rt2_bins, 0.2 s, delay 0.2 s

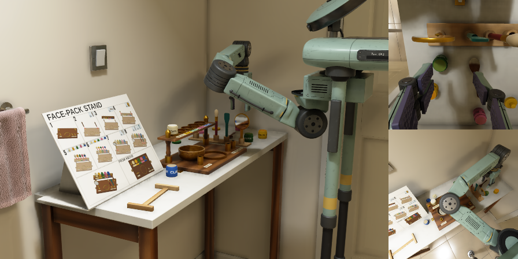R 577 -207 957, 0 0 -100, 100 -2 0, 58. Base. Camera -208 1742 1324, 45 -87 -22, -89 -46 0

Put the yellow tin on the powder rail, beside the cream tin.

0 112 101 108 128 128 128 132 128 128 128
